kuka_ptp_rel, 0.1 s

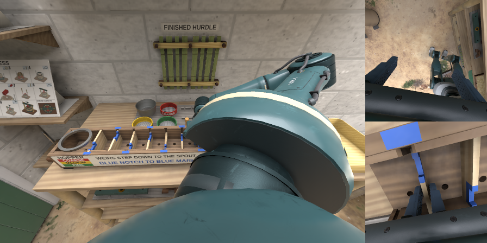R joints 72 110 -105 128 -106 61 -102, 215 -452 50, 1 -1 -100, 84 54 1, 17. L joints 154 58 -115 99 -53 114 -138, 347 316 466, 0 0 -100, 0 -100 0, 110. Torso joints 448. Base. Head -59 42. Camera 72 -72 543, 38 -64 -67, -86 -51 0

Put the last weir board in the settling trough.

R: GRIP(21.0)
